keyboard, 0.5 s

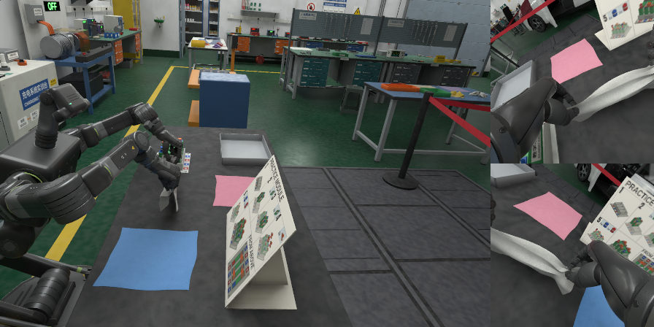R -229 600 993, -4 98 17, 99 1 15, 0, tips 16 41 124, 17 56 125, 6 45 62, -11 43 55, -22 42 51. L -259 596 1189, 1 98 -18, -99 -2 -15, 0, tips 16 -40 123, 17 -55 124, 6 -45 63, -10 -43 56, -22 -42 51. Base. Camera 1513, 3 44 90, 100 -8 0

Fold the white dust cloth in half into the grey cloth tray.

R> d24 r41 w1 L> d27 r41 w2 l1
